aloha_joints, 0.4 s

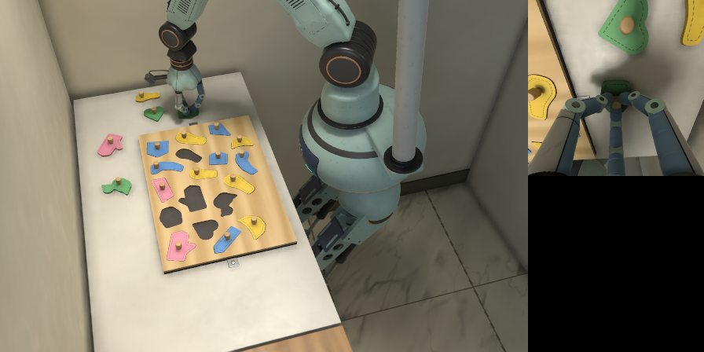R joints 32 29 119 10 25 85, 337 -226 23, 0 0 -100, -59 -81 0, 10, tips 0 -13 147, 11 7 147, -11 6 147. Torso joints 268. Base. Camera 462 1026 1103, -18 -65 -74, -96 27 0
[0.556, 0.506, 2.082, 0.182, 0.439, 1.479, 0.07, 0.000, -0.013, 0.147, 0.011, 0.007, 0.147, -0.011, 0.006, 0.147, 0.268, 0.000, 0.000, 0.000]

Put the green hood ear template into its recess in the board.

[0.535, 0.427, 2.085, 0.144, 0.520, 1.487, 0.00, 0.000, -0.005, 0.143, 0.002, 0.002, 0.141, -0.001, 0.000, 0.141, 0.268, 0.000, 0.000, 0.000]
